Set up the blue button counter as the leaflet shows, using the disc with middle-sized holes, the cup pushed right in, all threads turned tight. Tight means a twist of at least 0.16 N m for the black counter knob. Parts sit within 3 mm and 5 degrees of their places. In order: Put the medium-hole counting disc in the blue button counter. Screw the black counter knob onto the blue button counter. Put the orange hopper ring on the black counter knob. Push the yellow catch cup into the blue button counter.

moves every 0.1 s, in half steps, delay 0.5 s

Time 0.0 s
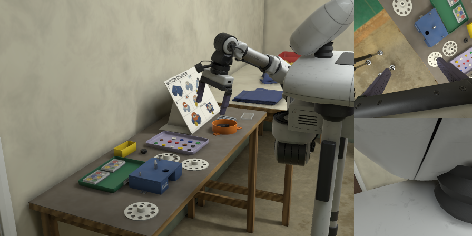C519 R523616611477597501437484576110e607603645

hold
B500499500
B500496501
B501493503
B502489504
B502485505
B503481506
B503477508
B504474509
B504471510
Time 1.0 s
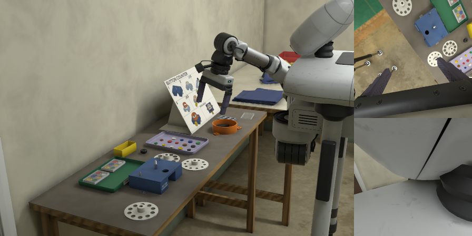C519 R523616612477597501437484576110e607603647

B505468511
B505465512
B505462513
B506460514
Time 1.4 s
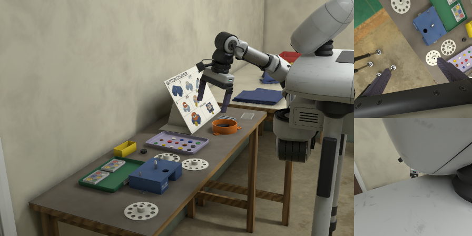C519 R524616617477597501435484575110e607603655

B506458515
B507456516
B507455516
B507454516
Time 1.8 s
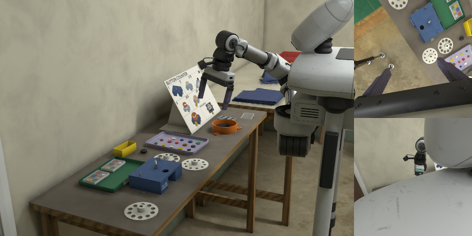C519 R526616626477597500433484572110e608603667

B507453516
B507452517
B507451517
B507451517
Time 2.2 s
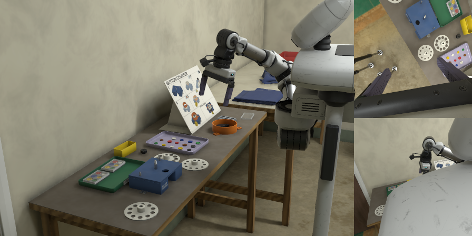C519 R528616638477597499430484570110e608603682

B507452517
B507453516
B507454516
B507455516
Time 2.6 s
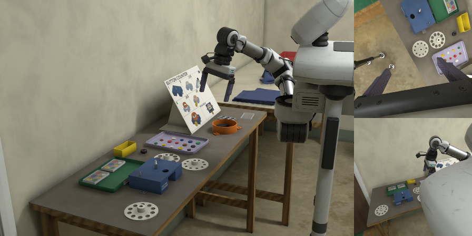C519 R529616651477597498427484566110e607603699

B507456515
B506458514
B506460514
B505463513
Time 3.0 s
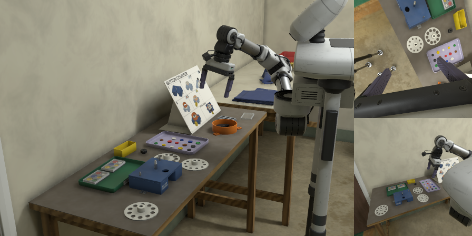C519 R530616664477597497424484563110e606603716

B505465512
B504468511
B504471510
B504475509
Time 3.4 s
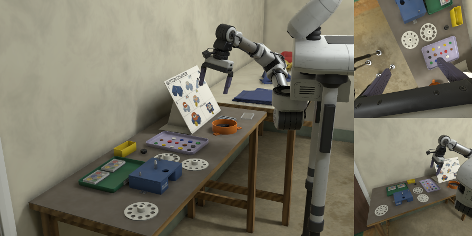C519 R530616677477597496421484560110e603603730

B504478508
B503482507
B502485505
B501489503
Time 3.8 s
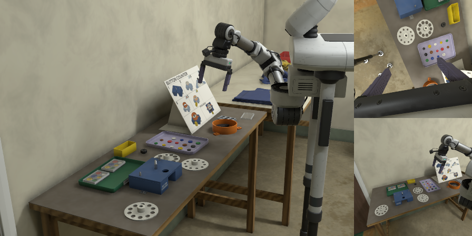C519 R530616686478597495419484557110e602603742

B501493502
hold
hold
hold
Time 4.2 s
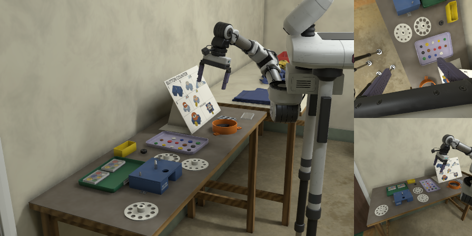C519 R530616692478597495418484555110e600603748

hold
hold
R486510475498500501460
R472522449498502501460
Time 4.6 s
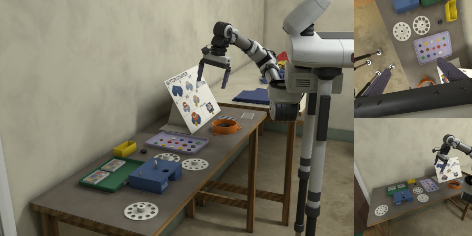C519 R530616693478597495418484555110e600603750

R457532422496502501460
R450538410494502502460
R445540403493504503460
R444542399491504504473e400500474
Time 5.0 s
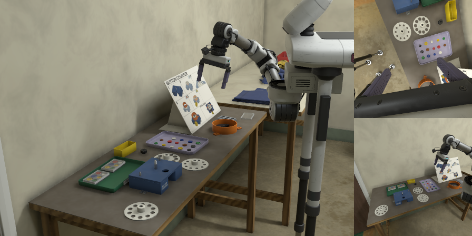C519 R529616692477597494418484555110e599603750

R444542399489504504500e391516474
R444542399489504504500e383532470
R445542401487506505500e398524464
R446542399485506506500e411516459
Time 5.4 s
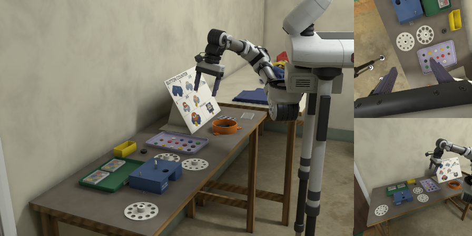C519 R519624675477597492419485557063e586597746

R444542399485508506500e425506456
R444544399484508508500
R442544400482508509500
R443544402482508509500
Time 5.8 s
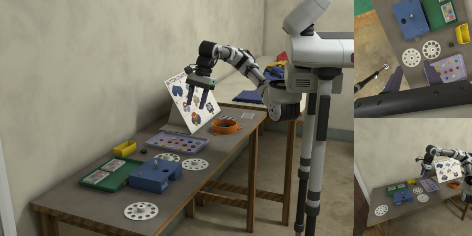C519 R508632655474596486421488560050e564601739

R443544402482508509500
R445546401482508509500
R443546402482506509500
R444546404484506508500
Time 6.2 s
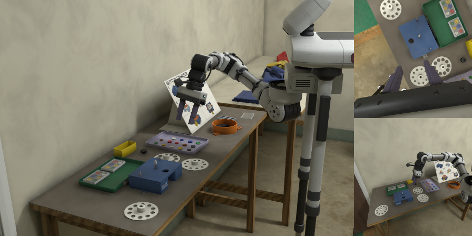C519 R496641635469592477425491566050e549602730

R444548404485506510500
R444550404487506510500
R444552406486506508500
R445554408488506507500
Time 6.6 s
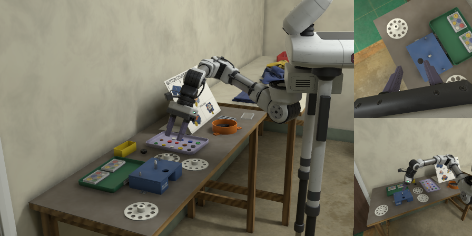C519 R484652613462587468429495570050e536605718

R448556409490504506500
R448560411492504507500
R450566414493502505500
R453570424493502505500
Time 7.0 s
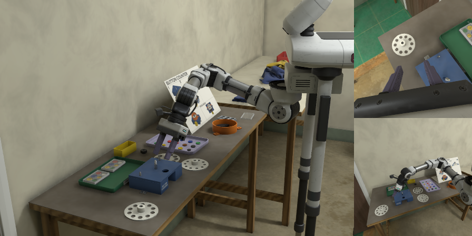C519 R474661596457582463432498573050e525611704

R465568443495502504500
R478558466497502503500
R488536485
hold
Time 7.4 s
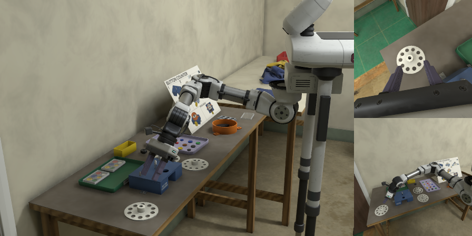C519 R463675576454579459434500575050e517620688

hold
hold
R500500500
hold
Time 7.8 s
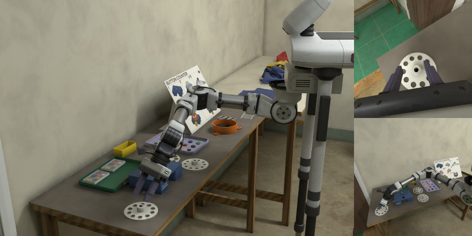C519 R459684570452577458434500575050e514628680

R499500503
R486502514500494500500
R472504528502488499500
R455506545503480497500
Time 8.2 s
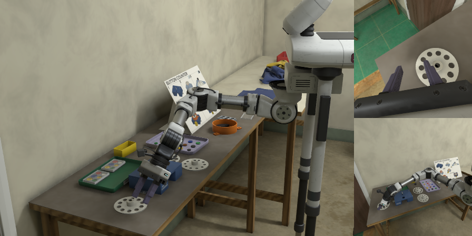C519 R459685570452577458434500575050e514628680

R449506552503476497500
R453506546503480497500
R465504533502484499500
R483502517502492499500
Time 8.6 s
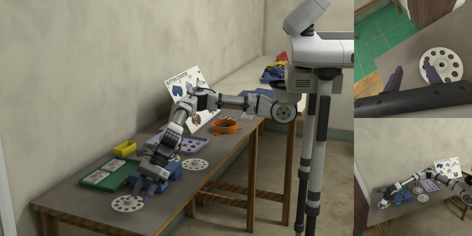C519 R456685573454577457432500573050e514628682

R493502509
hold
hold
hold
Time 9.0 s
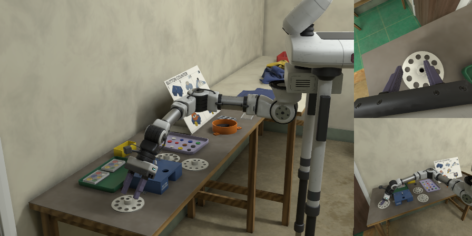C519 R448686581462579452422500562050e515632687

R497514503502498499500
R494528507
R494538507
R497532503
R498520501
hold
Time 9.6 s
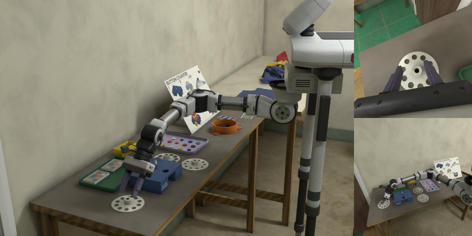C519 R447686582462579452421500562050e515632687

hold
hold
R500500500500500500460
R500500500500500500460
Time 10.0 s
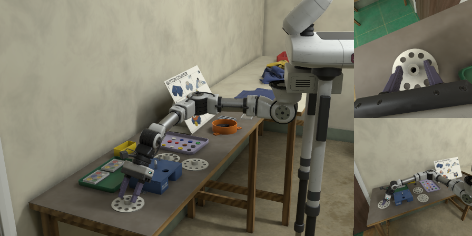C519 R446693583463580453421500561050e515636687

R500500500500500500460
hold
R500500500500500500462
hold
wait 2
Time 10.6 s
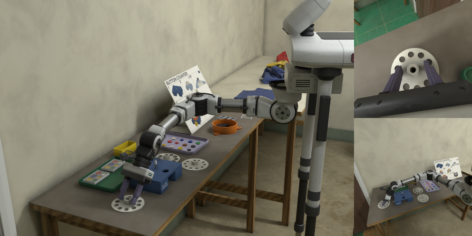C519 R446694583463580453421500561045e515636687

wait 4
R501474502
R501444504499504498500
R508414514500508500500
R515406527500512500500
R524408546500518500500
R532422565499524498500
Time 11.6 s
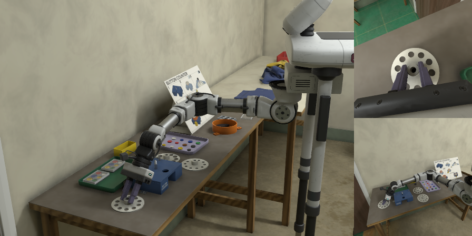C519 R446693583463580453421500561026e515635687

R542440580500528500500
R545456590502532499500
R550472596502532499500
R551486598501528497500
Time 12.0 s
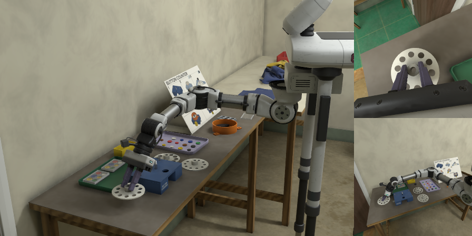C519 R447677587460580455425500566026e518624692

R551500598499522498500
R549508595500518500500
R542518574500512500500
R528524549
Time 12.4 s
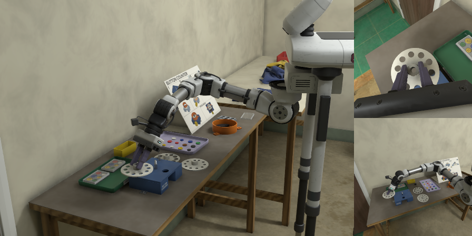C519 R456665603452580464440500580026e526613707

R513522523501502497500
hold
hold
hold
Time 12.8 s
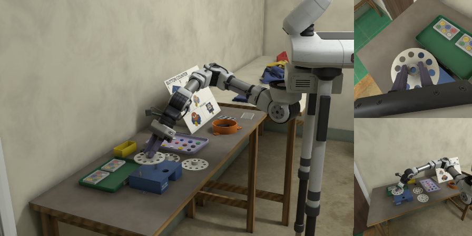C519 R466664622447580471452500588026e537610721

R499508503500502500500
R499518503500504500500
R499528503
R500532500
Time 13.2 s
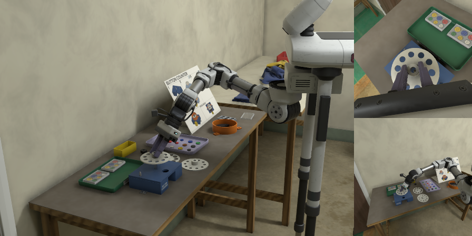C519 R469668627447580472454500589026e538611724

R500534500
R500532500
R500532500
R500528500
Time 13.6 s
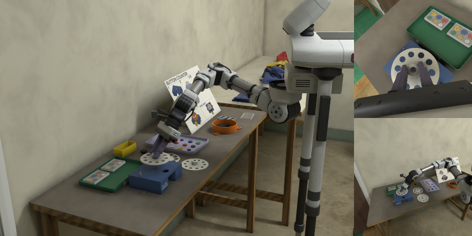C519 R469670627447580473455500589026e538612723

R500518500
hold
hold
R500502500500500500518
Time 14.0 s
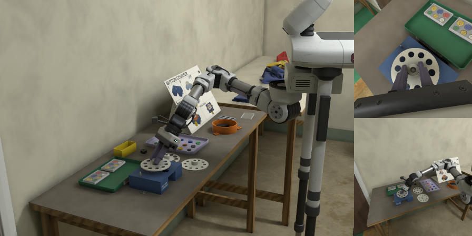C519 R469677627447580473455500589026e536616724

hold
hold
hold
hold
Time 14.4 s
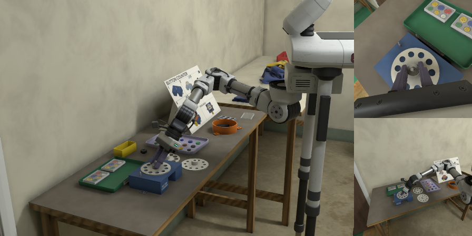C519 R469680627446580473455500589026e536617724

hold
R500494500
R499470503499498498500
R496446512501494497504
R489438543505488492500
R481448574508480488500
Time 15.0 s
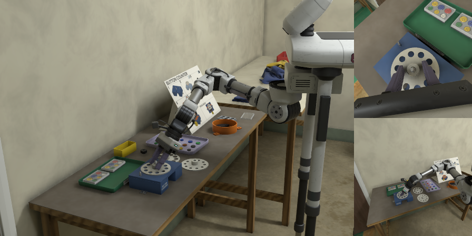C519 R469680627446580473455500589044e536617724

R478470592509474484500
R479492594511468483500
R481506584514466482500
R484510575517466483500
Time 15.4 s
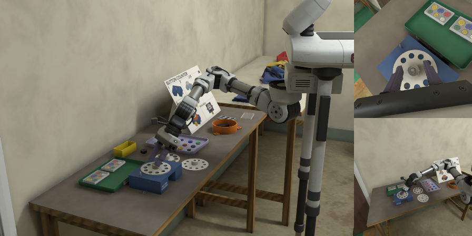C519 R468673628448581472453500588048e539613725

R486514568518466485500
R487516565518466485500
R489518564518466486500
R488518563520466486500
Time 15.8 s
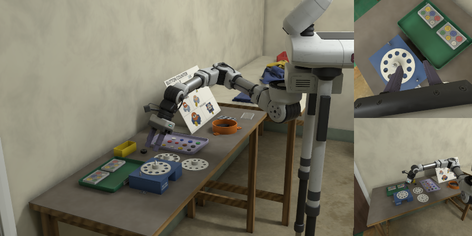C519 R464668647463588470437500578048e545615732

R487520565521466488500
R484522569522466489500
R482528576522466491500
R481534583523468493500
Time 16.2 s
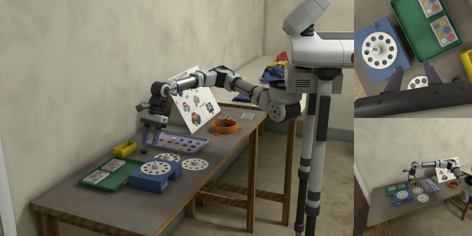C519 R461671662482595474419500558048e543618731

R477544590521470494500
R474552594518472495500
R480554576514480497500
R488550552510486498500
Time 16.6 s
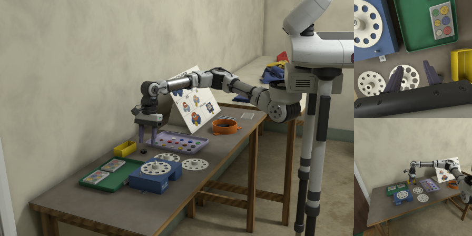C519 R459675674493598484408500540048e540619728

R494530524
R497512508503498501500
hold
hold
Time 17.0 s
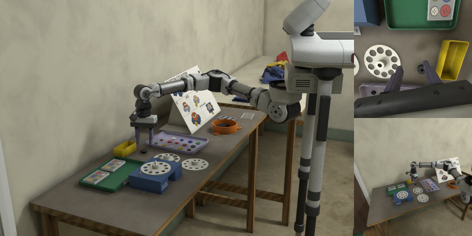C519 R455684692500600496402501520048e538623727

hold
R500508506500494500500
R500518511500488500500
R500530511500488500500
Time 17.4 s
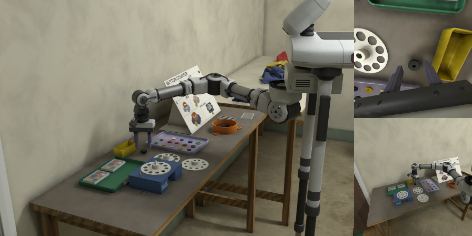C519 R454690696500600500401500516048e538624727

R500534504
R500524500
hold
R500500500
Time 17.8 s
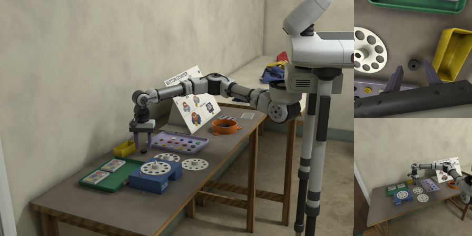C519 R454691697500600500401500512048e538625728

hold
hold
R500500500500500500460
R500500500500500500460
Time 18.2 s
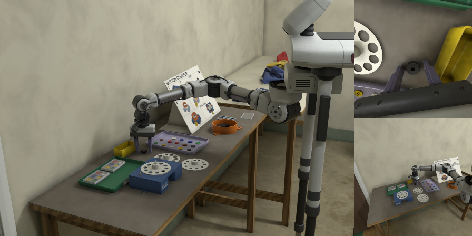C519 R454696698500600500400500510048e538627728

R500500500500500500460
hold
hold
R500500500500500500466
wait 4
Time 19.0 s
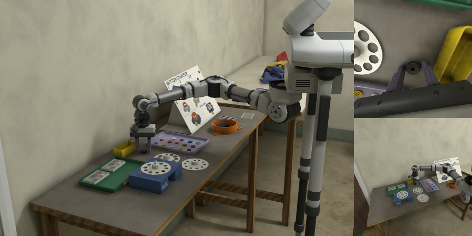C519 R454696698500600500400500510029e538627728

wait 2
R503474490500496500500
R507446478500492500500
R512430448501486502500
R520436424500480500500
R523444405500470500500
R525452404501464497500
R525460409500460500500
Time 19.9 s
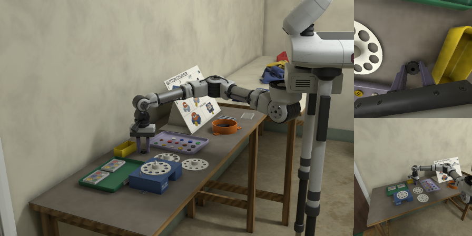C519 R454693697500600500400500508029e538625728

R521466417500460500500
R520472424499460498500
R519474426499460498500
R518476424500460500500
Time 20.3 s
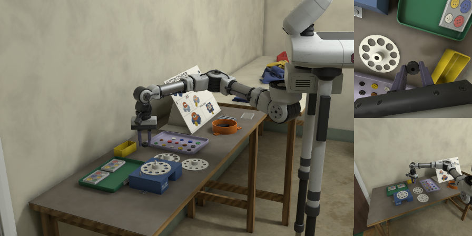C519 R457680681499600500400499492029e536618724

R521476421500460500500
R522478412500460500500
R524478403500462500500
R527482393500466500500
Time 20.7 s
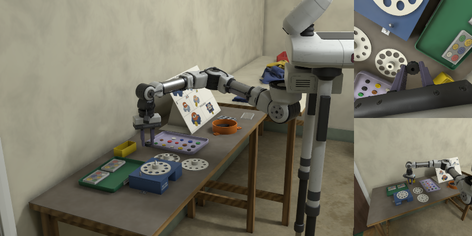C519 R462674665500600500406500465029e533615719

R528490395500472500500
R521510417499480498500
R513526446499488498500
R506524476
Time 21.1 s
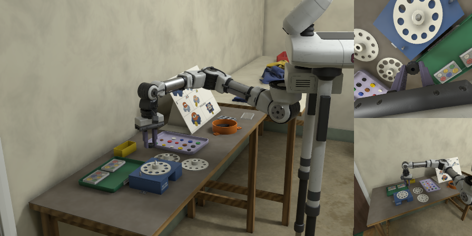C519 R466669648500600500420500440029e528613711

hold
R500500500
hold
hold
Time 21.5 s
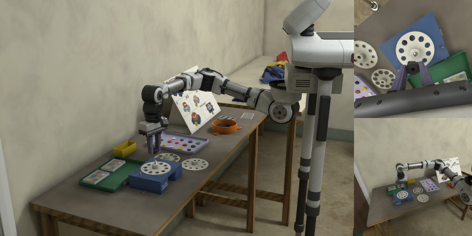C519 R470668630500600500432501427029e523614701

R500502500
R498504501
R498508501
R498510501
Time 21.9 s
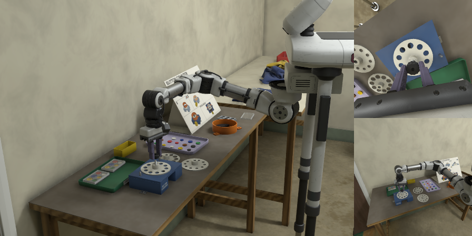C519 R471671628500600500433500426029e523615701

R500512500501500502500
R500510500
R501510502
R501510502
R500512500
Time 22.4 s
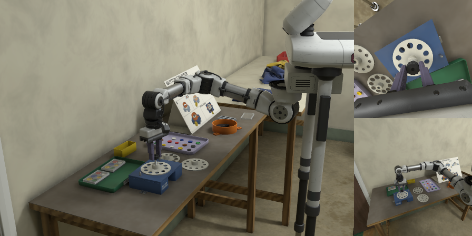C519 R470672628501600500433500426029e522615701

R500510500
R500508500
hold
hold
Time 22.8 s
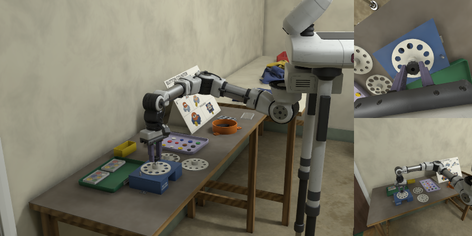C519 R470674628500600500433500426029e522616701

R500504500500546500500
R500504500500592500500
R500504500500618500500
R500504500498620501500
R500506500498620501500
